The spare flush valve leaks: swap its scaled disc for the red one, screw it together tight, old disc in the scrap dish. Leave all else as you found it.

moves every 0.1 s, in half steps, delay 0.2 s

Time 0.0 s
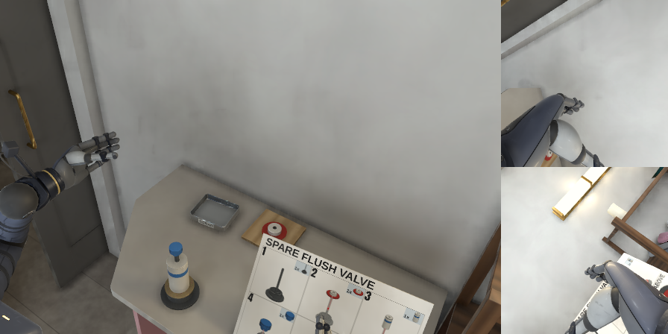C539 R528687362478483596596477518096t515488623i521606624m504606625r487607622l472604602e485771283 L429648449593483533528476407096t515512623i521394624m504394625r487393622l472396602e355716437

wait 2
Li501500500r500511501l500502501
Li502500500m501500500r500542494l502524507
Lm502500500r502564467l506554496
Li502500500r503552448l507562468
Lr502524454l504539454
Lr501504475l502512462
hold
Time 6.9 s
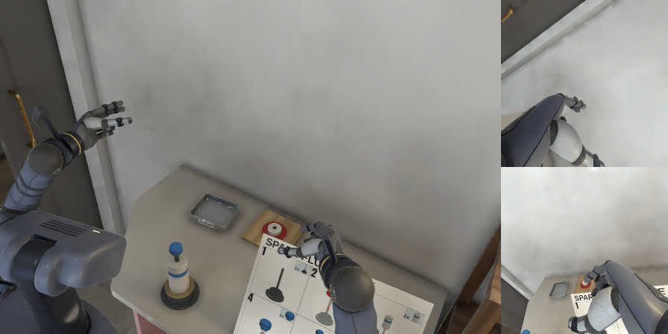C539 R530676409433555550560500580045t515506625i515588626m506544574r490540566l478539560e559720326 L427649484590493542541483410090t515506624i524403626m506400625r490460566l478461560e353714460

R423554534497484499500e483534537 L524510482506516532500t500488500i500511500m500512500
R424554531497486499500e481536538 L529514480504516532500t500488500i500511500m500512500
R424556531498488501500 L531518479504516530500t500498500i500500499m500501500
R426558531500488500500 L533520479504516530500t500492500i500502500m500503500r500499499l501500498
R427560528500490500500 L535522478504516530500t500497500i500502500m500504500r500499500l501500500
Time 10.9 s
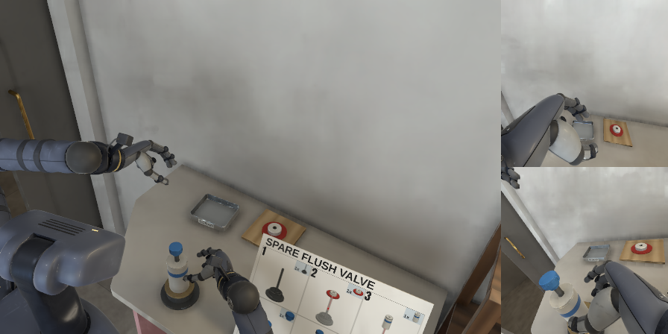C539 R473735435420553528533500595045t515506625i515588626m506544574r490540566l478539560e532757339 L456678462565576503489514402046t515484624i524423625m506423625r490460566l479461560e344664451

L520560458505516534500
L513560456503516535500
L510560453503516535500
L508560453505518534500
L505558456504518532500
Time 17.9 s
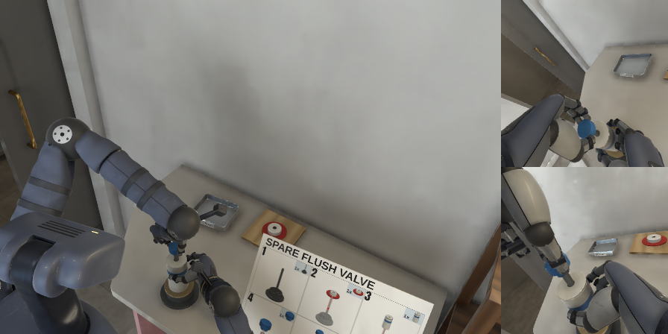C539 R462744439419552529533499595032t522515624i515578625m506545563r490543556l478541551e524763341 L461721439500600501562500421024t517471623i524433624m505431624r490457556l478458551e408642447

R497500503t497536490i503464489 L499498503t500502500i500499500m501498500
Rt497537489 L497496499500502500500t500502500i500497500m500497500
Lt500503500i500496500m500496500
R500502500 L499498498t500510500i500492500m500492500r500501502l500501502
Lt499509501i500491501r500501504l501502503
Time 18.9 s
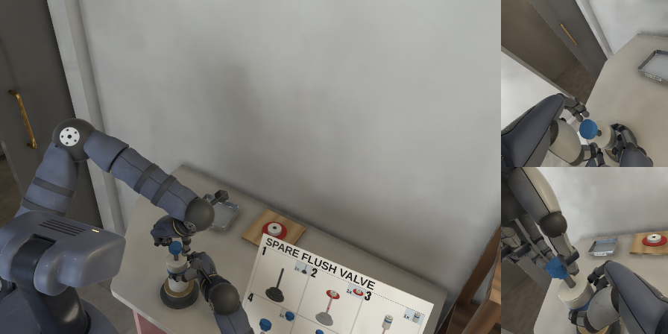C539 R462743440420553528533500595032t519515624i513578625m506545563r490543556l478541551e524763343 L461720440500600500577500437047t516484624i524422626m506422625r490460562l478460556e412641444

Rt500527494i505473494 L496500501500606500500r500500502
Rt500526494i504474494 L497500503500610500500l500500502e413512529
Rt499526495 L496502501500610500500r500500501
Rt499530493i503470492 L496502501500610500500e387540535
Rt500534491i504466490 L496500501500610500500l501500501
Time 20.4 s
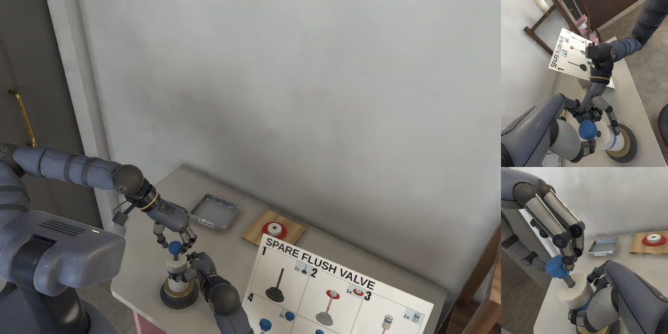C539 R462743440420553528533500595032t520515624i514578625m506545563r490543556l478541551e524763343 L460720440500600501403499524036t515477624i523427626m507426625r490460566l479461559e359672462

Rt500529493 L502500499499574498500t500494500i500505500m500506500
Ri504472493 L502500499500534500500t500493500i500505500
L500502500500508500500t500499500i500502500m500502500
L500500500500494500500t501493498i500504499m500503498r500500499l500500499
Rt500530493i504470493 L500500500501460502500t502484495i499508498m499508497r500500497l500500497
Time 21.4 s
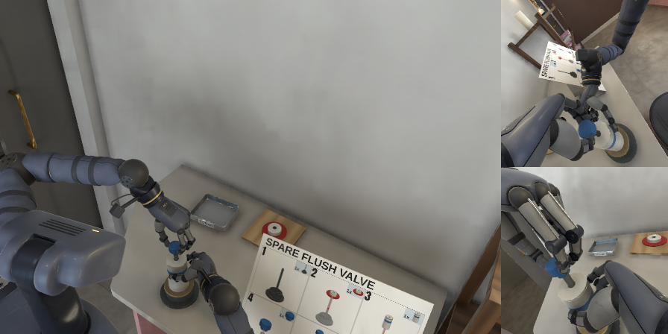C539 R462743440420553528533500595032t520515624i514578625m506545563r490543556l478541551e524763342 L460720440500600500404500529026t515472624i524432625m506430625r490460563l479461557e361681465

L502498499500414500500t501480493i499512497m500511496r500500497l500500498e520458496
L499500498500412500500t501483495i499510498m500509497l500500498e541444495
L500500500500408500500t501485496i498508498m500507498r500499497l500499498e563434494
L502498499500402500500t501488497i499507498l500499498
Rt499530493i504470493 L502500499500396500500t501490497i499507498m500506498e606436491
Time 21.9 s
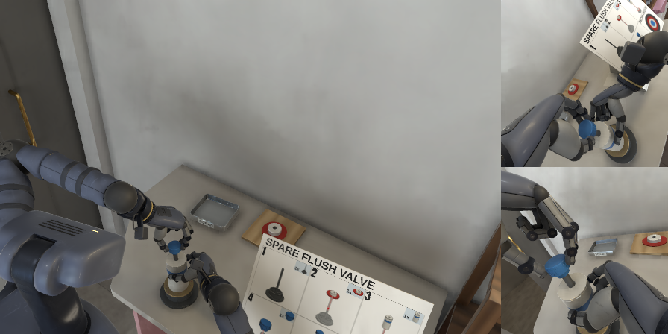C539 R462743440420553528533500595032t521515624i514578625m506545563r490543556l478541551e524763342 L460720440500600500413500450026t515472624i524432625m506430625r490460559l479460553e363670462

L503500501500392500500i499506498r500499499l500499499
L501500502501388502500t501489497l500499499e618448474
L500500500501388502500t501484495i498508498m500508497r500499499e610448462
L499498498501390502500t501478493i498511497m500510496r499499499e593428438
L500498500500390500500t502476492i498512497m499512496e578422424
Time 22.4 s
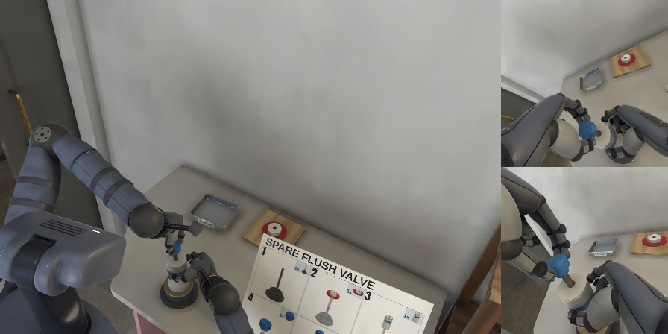C539 R462743440420553528533500595032t521515624i515578625m506545563r490543556l478541551e524763343 L460720440500600500495500400027t515473624i524432625m506430625r490459557l478458551e390654459

L500498500500390500500i499513497m499512496r499498499e566454443
L500498500500404500500t501483495i499509498m500509498r500499500
L499498503500444500500t500496499i500502499m501502499r501500500
L499498503498480501500t500501500i499498500m501499500
L497498499498498501500t500502500i500497500m500497500r500501500
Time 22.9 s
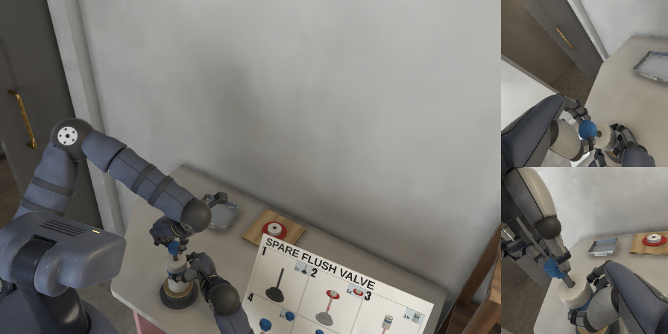C539 R462743439420553528533500595032t521514624i515578625m506545563r490543556l478541551e524763342 L461720440500600501579500438026t515473624i524432625m507431625r490457556l478458551e410641445

L497500499500516500500t500503500i500496500m500496500
L498500501500558500500t500506500i500494500m500494500r500501501l500501501
L498500501500594500500t500508500i500494500m500495500r500500503l500502504
Rt499529493i503472493 L498500501499608498500r500501504l500501503e432496518
L500500500499610498500m499499500r500501507l501501505
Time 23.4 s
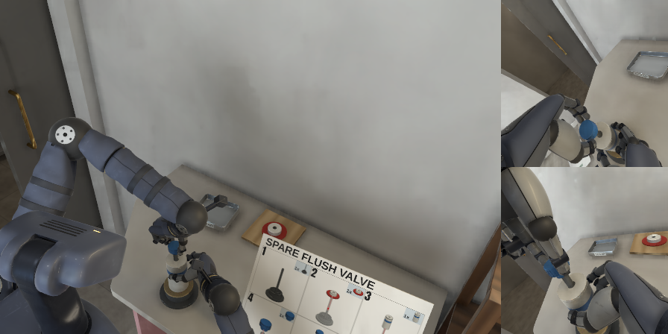C539 R462743440420553528533500595032t520514624i515578625m506545563r490543556l478541551e524763342 L460720440500600500561500420038t515479624i524426625m507425625r490459557l478459551e409641445

L500500500500610500500
Rt500530493i504471493 L498500501500610500500r500500504l500500503e394536535
L498500501500610500500r500500502l500500502
L498500501500608500500r500500502e383562528
L499502503499600498500
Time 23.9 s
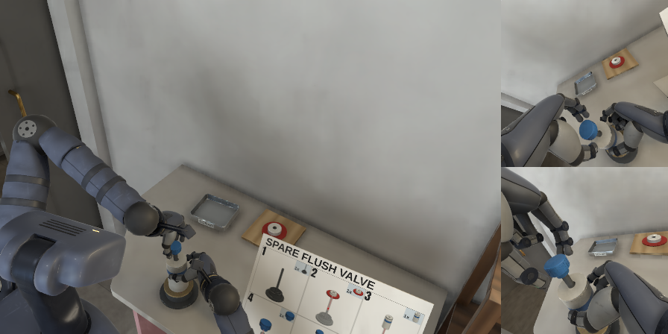C539 R462743440420553528533500595032t520514624i514578625m506545563r490543556l478541551e524763342 L460719440500600500462500408045t515484624i524423625m506423625r490460564l478460557e386645453

Rt500531493i504470492 L499502503499594498500t500498500i500501500m500501500l501501502
L501500502499588498500t500494500i500502500m500502500l501501501e434556509
L501500502497584499500t500499500i500501500m500501500
Rt500533492i503468491 L501500502498582501500t500492499i500504500m500503499r500500499
Rt500534491i503467490 L501500504498582501500t500501500i500500501m500500501r499500500e494566521
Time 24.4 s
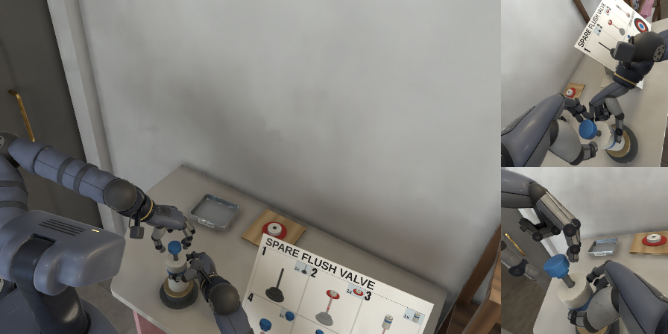C539 R462743440420553528533500594032t520514624i516578626m506545563r490543556l478541551e524763342 L460719440500600501404500474041t515481624i524424625m506424625r490460566l479461559e361662459

L503500503498584501500e512586532
L501502504498590501500t500504501i500498500m500499501r500500501e536592534
L501502504500602500500
Rt500533491i504468491 L503502501499584498500t500496500i500506499m500506499
L502500499i500505500m500506500
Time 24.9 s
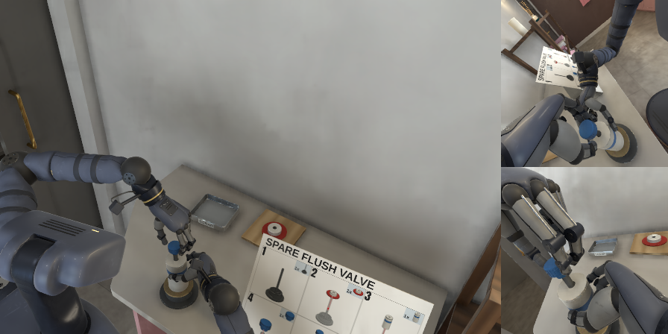C539 R462743440420553528533500595032t521514624i515578625m506545563r490543556l478541551e524763343 L459720440500600500415499552042t515481624i524425626m506425626r490460566l479461559e362680465

Rt500532492i503469492 Lt500495500
Lt500496500i500504500m500504500
L500500500t500499500i500501500m500501500
Lt500491498i499505499m500506498r500500499
Rt500530493i504471493 Lt502479494i499510498m500511496r500500497l500500498
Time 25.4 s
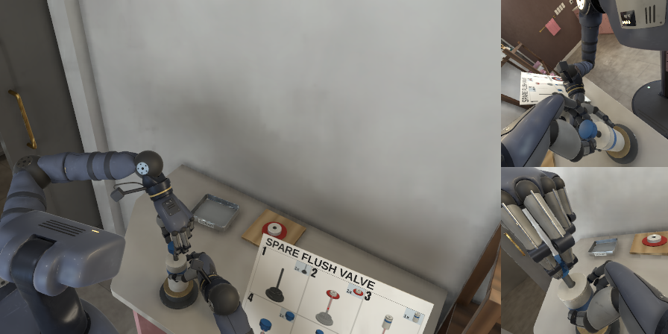C539 R462743440420553528533500595032t520515624i514578625m506545563r490543556l478541551e524763342 L460720440501600500432500573031t515476624i524430625m506430626r490460566l479461559e368685467

Rt500529493i504472493 L500500500500476500500t503470489i498515495m500515493
Rt500528494i504473494 L502500499500434500500t503473490i498514496m500514494r500500497l501500497
L502500499500408500500i498515496m499515495r500500497e450466481
Ri504472493 L500498500500406500500t502475491i498514496m499514495r500500497l501499497
Rt500530493 L500498500500410500500t502477493i499513497m499513496r500500497
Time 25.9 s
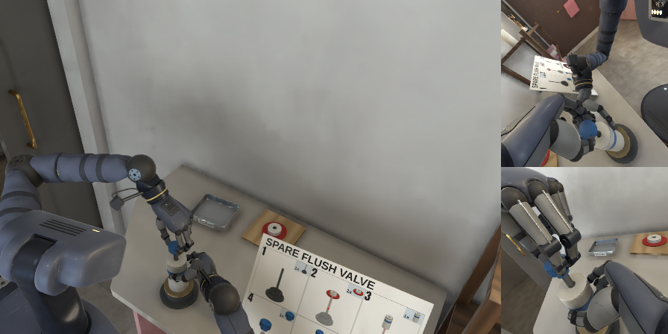C539 R462743440420553528533499595032t520515624i514578625m506545563r490543556l478541551e524763342 L460720440500600500412500548026t515473624i524432625m507432625r490460563l479461557e364684466

Ri504471492 L502500499500412500500t502480494i499511497m500511496r500500497l500500498
Rt500532492i503469491 L502500499499412498500t501484496i499509498m500509497l500500498e519456494
Rt500534491i503467490 L502500499499410498500t501488497i498506499m500507498r500499497l500500498e540440493
Rt500535491i503466490 L502500499500406500500t501491498i499504499m500506498
Ri505467491 L502500499500402500500t501493499m500505499l500499499e589436494
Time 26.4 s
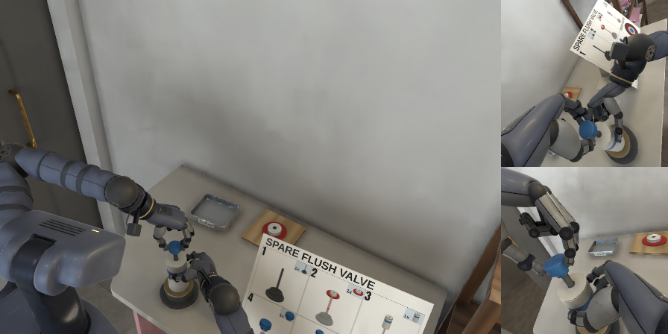C539 R462743440420553528533500595032t521514624i515578625m506545563r490543556l478541551e524763342 L460720440500600500406500466027t515474624i524432625m506432625r491460559l479460553e361673463

Rt500533492i505469492 L502500499498396501500r499499499l500499499
Rt500531492i505471492 L502500499498390501500t502490498i499505499m500506498e620440482
Rt500530493i504471493 L502500499501388502500r499499499l500499499
L502500499501388502500r500499499e610444458
Rt500531492i503470492 L501500497499390503500e595426435
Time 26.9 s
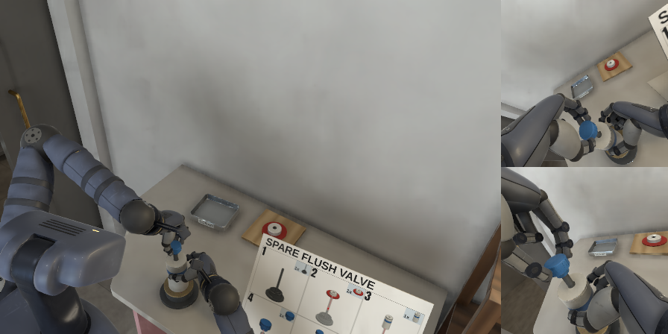C539 R462743440420553528533500595032t520514624i515578625m506545563r490543556l478541551e524763342 L460719440501600500474500403028t515475624i524432625m506432625r490459557l479459552e384656460

Rt500533492i503469492 L501500497499390503500r500499499e581424425
L502500499498388501500e570458444
L502500499500400500500t501493499i499503499m500504499
L503500501500442500500t500498500i500501500m500501500
L501500502498480501500t500501500i500499500m500499500
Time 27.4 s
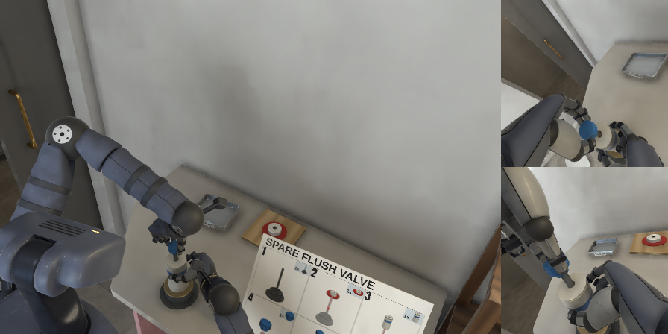C539 R462743439420553528533500595032t521514624i516578625m506545563r490543556l478541551e524763342 L460719440500600501570500429028t515475624i524432625m506432625r490457556l478458551e408641446

L500500500498498501500t500503500i500498500m500498500
L500500500500518500500t501504500i500496500m500497500
L500502500500558500500t501505500i500495500m500494500r500501501l500500501
L498500501500594500500t500506500i500493500m500493500r500501502l500501504
L497500499500608500500r500502506l500501503e433498520
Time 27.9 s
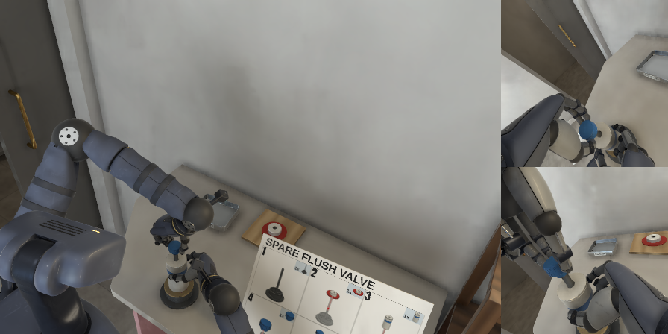C539 R462743440420553528533500595032t521514624i516578626m506545563r490543556l478541551e524763342 L461719440500600500578500437033t515477624i524430625m507429626r490457556l478458551e411641445

L497500499500610500500r500501504l501502506
L498500501500610500500l500500503e405518531
L498500501500610500500r500500502l500500503
L498500501499610498500r500500502l500500502
L498500501499606498500e383562530
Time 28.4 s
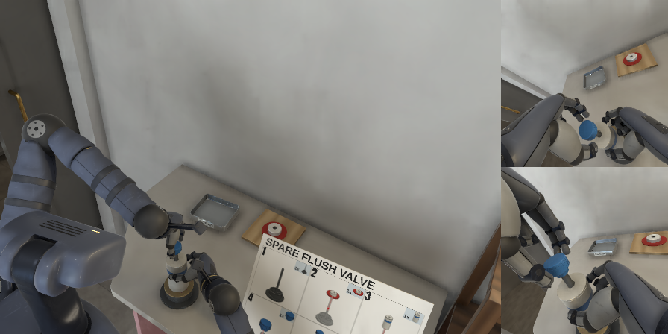C539 R462743440420553528533500595032t521515624i516578626m506545563r490543556l478541551e524763342 L460719440500600500481500402046t515483624i524423625m507423626r490459561l478460557e392643451

L499500503500600500500r500500502
L499500503500594500500t500498500i500502500m500502499r500500503l501501501
L501502502498588501500t501495500m500503499e434556509
L501502502497584499500t500499500m500502500
L501500504497582499500t500495500i500503500m500503500
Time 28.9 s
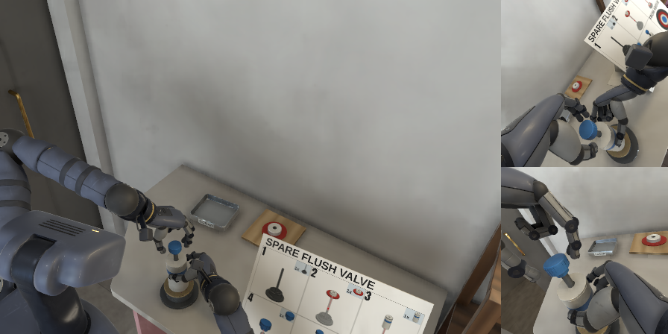C539 R462743440420553528533500594032t521515624i516578626m506545563r490543556l478541551e524763342 L460719440500600501409500459044t515483624i524423625m507423625r490460565l479461559e365659458

L501500504498582501500t500501500i500501500m500499500e495568523
L501500502498584501500m500499500e514584531
L501502502498590501500i500499500e532592534
L501502504500600500500
L501500502499584498500t500495500i500505500m500505500
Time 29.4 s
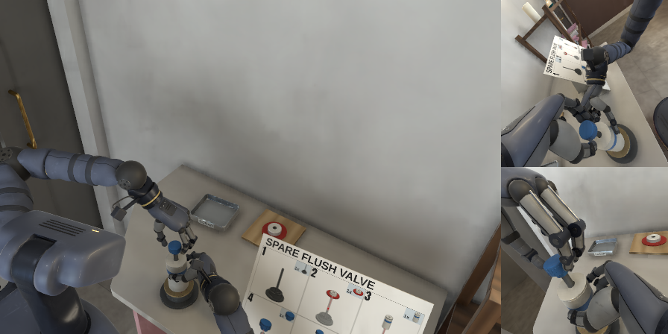C539 R462743440420553528533500594032t521515624i516578626m506545563r490543556l478541551e524763342 L460719440500600500407499536041t515481624i524426625m507425625r490459566l479461559e360676463

L502498499499546498500
Lt500495500i500505500m500505500
Rt501533492i502469491 L500500500501500502500t500499500i500501500
L500502500501472502500t501490498i499505499m500505499r500500499
L500502500500432500500t502474492i498513497m499512496r500500497l500499498
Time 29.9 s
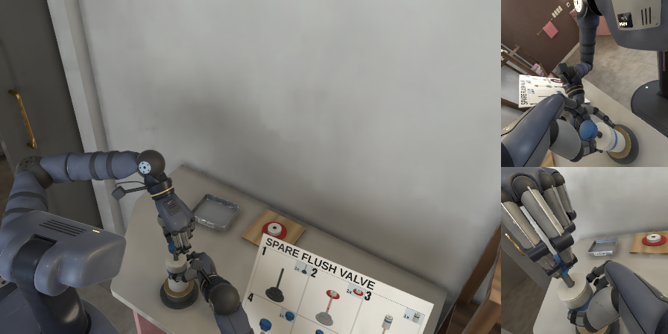C539 R462743440420553528533500594032t521515624i516578626m506545563r490543556l478541551e524763342 L460719440501600500434500575032t515476624i524430625m507430625r490459566l479461559e369686467

Rt501532492i504470492 L498500501500408500500t504461483i497520493m499519492l501500497e445468480
Rt501531493i504472493 L497498499499406498500t504466486i498519494m499516493r500500497
L499498498499410498500t504470488m500515494r500500497l501499498
Rt501529493 L502498499500410500500t503474491i498515496m500513495l500500498e496454489
Ri504473494 L502498499500410500500t503479494i498512497m500510497r500500497l500500498
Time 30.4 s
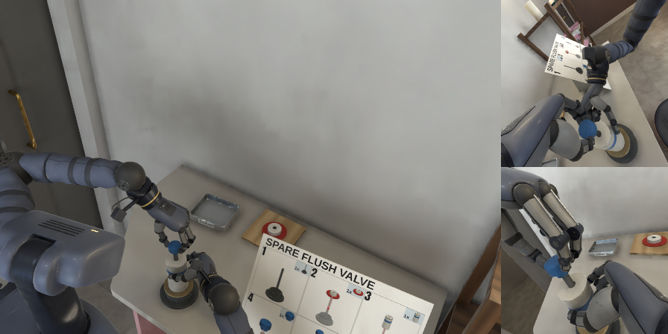C539 R462743440420553528533499595032t521514624i513577625m506545563r490543556l478541551e524763342 L460720440500600500401500517025t515472624i524432625m506432625r490460562l479461556e360680464

L502498499500410500500t502485496i498509498m500507498l500500498
Rt500530493 L502498499500406500500t502490498i499507499m500505499r500499497l500499498e563440499
Ri504472493 L502498499500402500500t502493498i499505499m500504499l500499498
L502498499500398500500t502495499i499504499m500503499l500499498e603430487
L502500499499392503500t502496499m500502499r499499499l500499499
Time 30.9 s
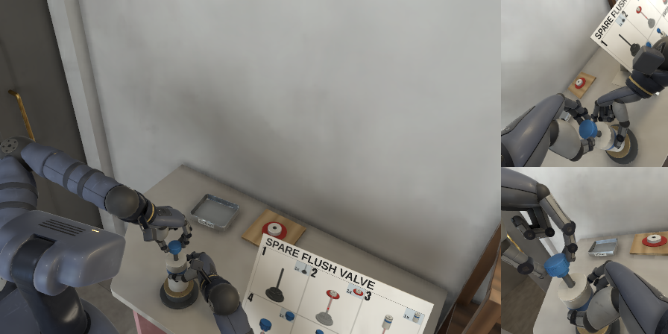C539 R462743440420553528533499595032t521514624i514578625m506545563r490543556l478541551e524763342 L460719440500600500417500444027t514473624i524432625m506432625r490459559l479460554e367667463

L502500499499388503500t502494499m500503499r499499500
Rt500531493i504471493 L504500499501388502500t502489498i499506499m500504499e611442460
L502500499501390502500t502486497i499508498m500506498r500499499e596420433
L502498499499388503500t502485496m500506498e583422425
L502498499498388501500i499508498m500507498l500499499e571456445
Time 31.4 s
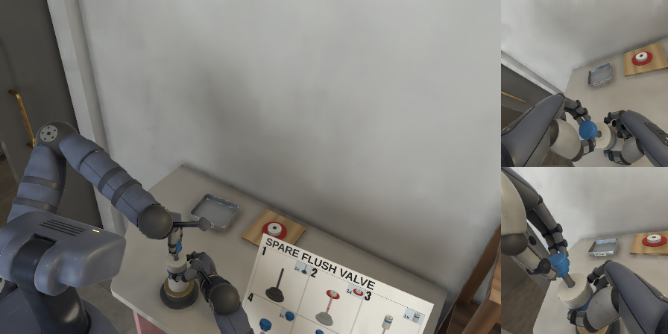C539 R462743440420553528533499595032t521514624i514578625m506545563r490543556l478541551e524763342 L460719440501600500513500401027t515474624i524432625m506432625r490458557l478459552e395651456

L503498501500400500500t502490498i499506499m500504499l500500499
L501498502500442500500t501497500i499502500m500501500l501500500
Lt500501500i500499500m500499500r500500501l500501501
Lt500502500i500498500m500498500
Lt500503500i500496500m500497500
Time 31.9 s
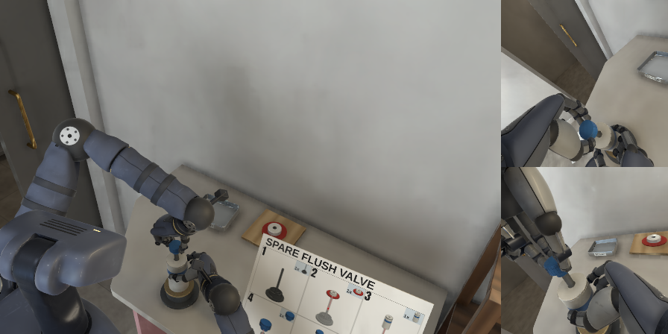C539 R462743440420553528533500595032t521514624i514578625m506545563r490543556l478541551e524762342 L461719440500600501579500439028t514475624i524432626m507432625r490457556l478459551e411641445

Lt501504500i500495500m500495500
Lt501507500i500493500m500493500r500500502l500500502
Lr500503504l501500503
Lt500504500r500503504l501501503
Li499499500r500501503
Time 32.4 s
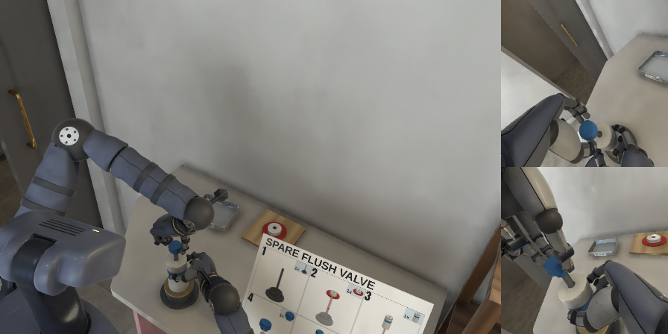C539 R462743440420553528533500595032t521514625i514578625m506545563r490543556l478541551e524762342 L461719440500600501579500439041t515481624i524425626m507425625r490458558l478459553e411641445

L500502500498510501500r500500502l501502503
L498502501498548501500r500500502
L496500501500588500500r500500502l501501503
L496498499500606500500r500500502l500500502e435496515
L497500499500608500500r500500502
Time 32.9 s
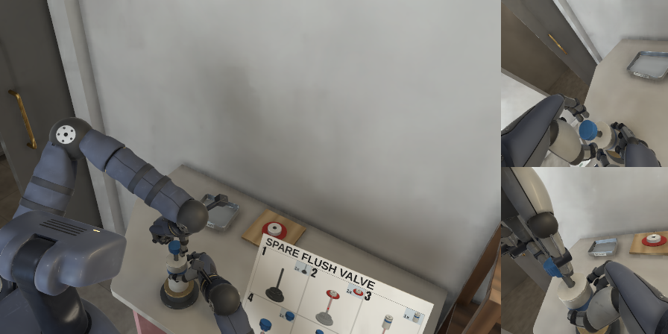C539 R462743440420553528533500595032t521514625i514578625m506545563r490543556l478541551e524762342 L461719440500600500562500421046t515484624i523423626m507423625r490460563l479461557e409641446

L499500498500610500500r500500502
Rt499532492i504470492 L498500501500610500500e394534535
L496500501499610498500
L498500501499608498500e382560530
L499500503500600500500
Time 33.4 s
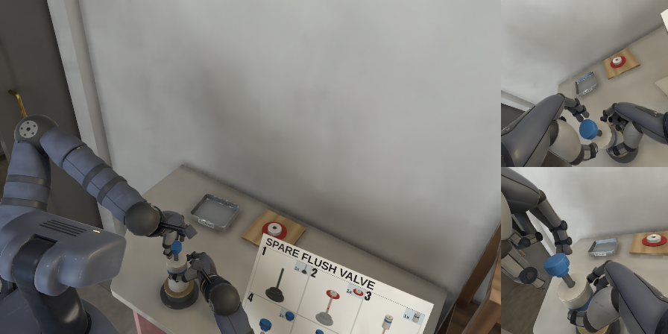C539 R462743440420553528533500595032t521514624i515578625m506545563r490543556l478541551e524763342 L460719439499600500463500407046t515484624i523423626m507423625r490460566l479461559e387645453

Rt500532492 L499500503500594500500t500498500i500502500m500502500
L501500502497588499500t500495499m500503499
L501500504497584499500t500499500i500501500m500501500e451550505
L501500504497582499500t500499500i500501500
L501500504497582499500t500501500e492566520
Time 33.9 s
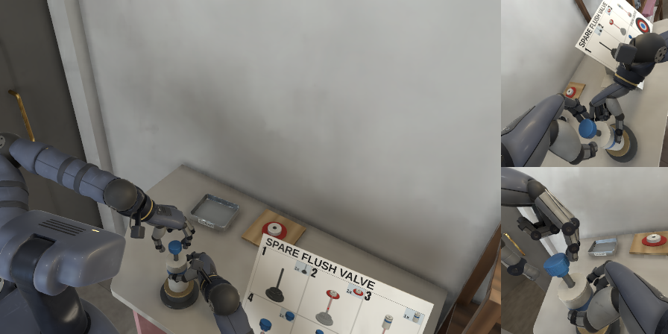C539 R462743440420553528533500594032t521514624i515578625m506545563r490543556l478541551e524762342 L460719439500600501404500472041t515481624i523424626m507425625r490460566l479461559e361662459

L501502504500584500500e512582530
L501502504500590500500e538590534
L503502501498600501500
L503502501498588501500t500496500i500505500m500505500
L502500499500548500500
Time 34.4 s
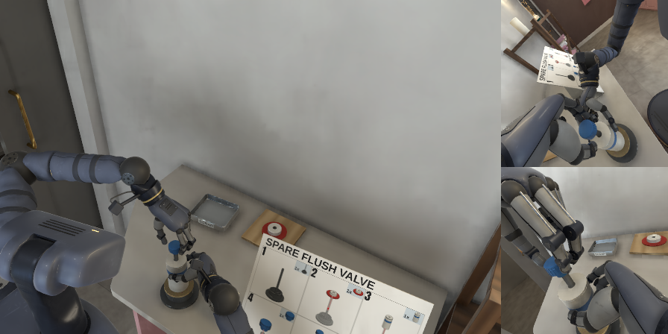C539 R462743440420553528533500594032t520514624i515578625m506545563r490543556l478541551e524763342 L460719440500600501414500551042t515482624i523425626m507424625r490460566l479461559e362680465

L500500500500516500500t500496500i500506500m500505500
L498500501500500500500t500496500i500504500m500505500
L498500501500476500500
L501500502500436500500t500497501m500500499
L498500501500408500500t501493499i500505499m499505498r500500499
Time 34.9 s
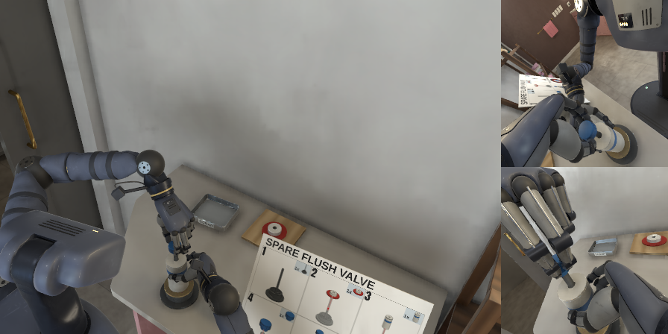C539 R462743440420553528533500595032t521514624i515578625m506545563r490543556l478541551e524763342 L460719440500600500432500574031t515477624i523431626m507430626r490460566l479461559e369685467

L498500501500404500500t502482495i499511497m499510496r500500497l500499498e453460479
L500500500500410500500t502477492i498514496m499514495l501500497
L500498500502412499500t502482494i498511497m500511496r500500497l501499497
L500498500502412499500t501486496i499509498m500510497r500500497l501499498
L500498500500410500500t501487496m500509497r500500497l501499498
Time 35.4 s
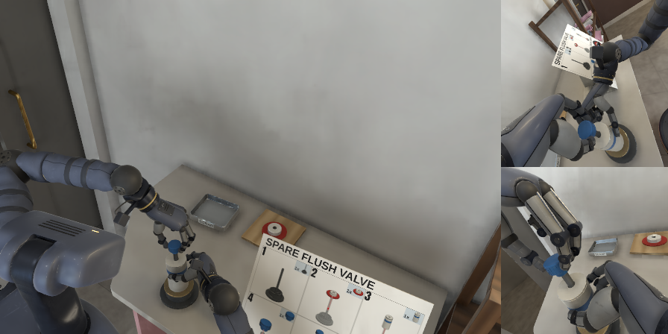C539 R462743440420553528533500595032t521514624i515578625m506545563r490543556l478541551e524763342 L460719440500600500400500502026t515473624i524433625m506431625r490460563l479461557e359678463

L500498500500406500500t501488497i499508498r500500497l500500498e559434495
L502498499500402500500t501489497i499507498m499508498r500500497l500500498
L501500497500398500500t501490497i499506498m499507498l500500498e602430490
L502500499500392500500t500491497r500499497l500499498
L500498500500390500500t500491498i499505499m500506498l500499498e620446474
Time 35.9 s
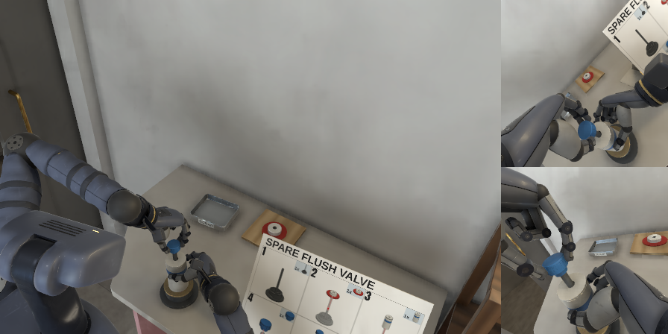C539 R462743440420553528533500595032t521514624i515578625m506545563r490543556l478541551e524763343 L460719440500600500435500424026t515474624i524433625m506431625r490460559l479460554e371664462

L501498497499390503500t501488497i498507498m500508497e609442460
L501500497499390503500t501483496i498509498m500510497r500499499l500499499e595424437
L499498498501388502500t501483495i498510497e581416421
L499498498500388500500t501482495i499511497m500511497r499498499e569432423
L500498500499396498500t501487497i499508498m500508498e553468451
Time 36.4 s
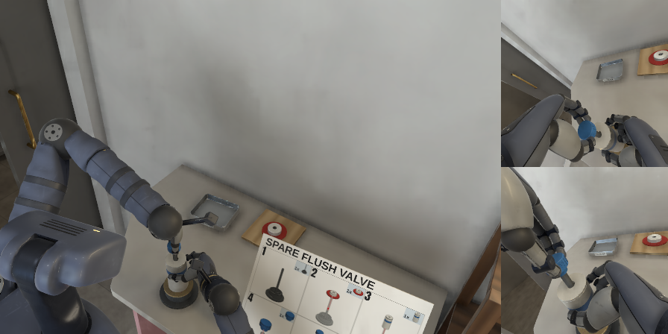C539 R462743440420553528532500595032t521514624i515577625m506545563r490543556l478541551e524763342 L460719440500600501532501405026t515473624i524433625m506431625r490459557l478459551e400647453

L500498500497434499500t500495499i499503499m500503499r500501500
L500498500498476501500t500501500i499499500m500499500r501501500
Lt500502500i500497500m499498500
L499498498499510498500t500503500i500497500m500497500
L499500498499550498500t500504500i500496500m500496500
